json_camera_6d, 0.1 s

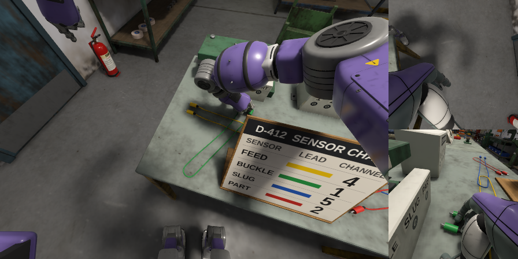R 180 -98 610, 22 16 96, 85 45 -27, 42, tips 15 7 118, 15 86 120, 6 43 74, -10 40 66. L -314 -293 372, -31 -43 85, 13 -90 -41, 72, tips 15 12 123, 15 -106 124, 6 -43 74, -10 -40 66. Base. Head 0 59. Camera 488, 0 -51 -86
{"right": {"position": [0.180, -0.098, 0.610], "rotation": [0.481, -0.876, 0.033, 0.848, 0.455, -0.273], "gripper": 0.042, "thumb": [0.015, 0.007, 0.118], "index": [0.015, 0.086, 0.120], "middle": [0.006, 0.043, 0.074], "ring": [-0.010, 0.040, 0.066]}, "left": {"position": [-0.314, -0.293, 0.372], "rotation": [-0.941, 0.018, -0.337, 0.128, -0.905, -0.406], "gripper": 0.072, "thumb": [0.015, 0.012, 0.123], "index": [0.015, -0.106, 0.124], "middle": [0.006, -0.043, 0.074], "ring": [-0.010, -0.040, 0.066]}, "base": [0.000, 0.000, 0.000], "head": [0.001, 1.031]}

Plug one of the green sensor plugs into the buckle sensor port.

{"right": {"position": [0.192, -0.091, 0.607], "rotation": [0.481, -0.876, 0.032, 0.848, 0.455, -0.272], "gripper": 0.042, "thumb": [0.015, 0.007, 0.118], "index": [0.015, 0.086, 0.119], "middle": [0.006, 0.043, 0.075], "ring": [-0.010, 0.040, 0.065]}, "left": {"position": [-0.314, -0.293, 0.372], "rotation": [-0.941, 0.018, -0.337, 0.128, -0.905, -0.406], "gripper": 0.072, "thumb": [0.015, 0.012, 0.123], "index": [0.016, -0.106, 0.124], "middle": [0.006, -0.043, 0.074], "ring": [-0.010, -0.041, 0.066]}, "base": [0.000, 0.000, 0.000], "head": [0.002, 1.031]}
